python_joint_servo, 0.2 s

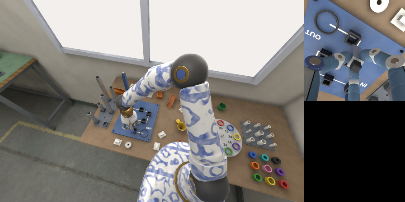R joints -26 43 41 114 -44 40 6, 279 362 109, 1 0 -100, 0 100 0, 17, tips 0 -14 146, 16 8 146, -15 8 146. Torso joints 580. Base. Camera 10 168 813, 55 13 -82, 24 -97 0
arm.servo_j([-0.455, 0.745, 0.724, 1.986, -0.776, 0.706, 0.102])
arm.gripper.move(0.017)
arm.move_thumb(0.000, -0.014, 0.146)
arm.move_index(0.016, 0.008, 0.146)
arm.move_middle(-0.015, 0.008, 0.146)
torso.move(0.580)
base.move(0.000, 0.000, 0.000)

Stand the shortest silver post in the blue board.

arm.servo_j([-0.471, 0.766, 0.695, 1.994, -0.801, 0.678, 0.119])
arm.gripper.move(0.002)
arm.move_thumb(0.000, -0.009, 0.143)
arm.move_index(0.007, 0.004, 0.141)
arm.move_middle(-0.004, 0.003, 0.141)
